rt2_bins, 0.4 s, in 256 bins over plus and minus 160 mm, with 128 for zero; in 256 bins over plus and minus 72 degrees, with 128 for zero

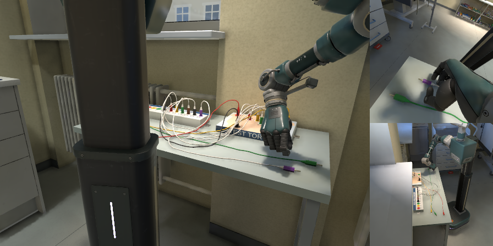R 132 -407 45, -10 -33 -94, -91 41 -5, 10, tips 17 30 106, 17 65 108, 6 44 74, -10 41 66, -21 39 59. Base. Camera -495 -178 338, 94 10 -32, 11 -99 1

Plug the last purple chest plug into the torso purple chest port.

0 116 131 111 124 134 131 229 128 128 128 128 128 128 128 128 128 128 128 128 128 128 128 128 128 128
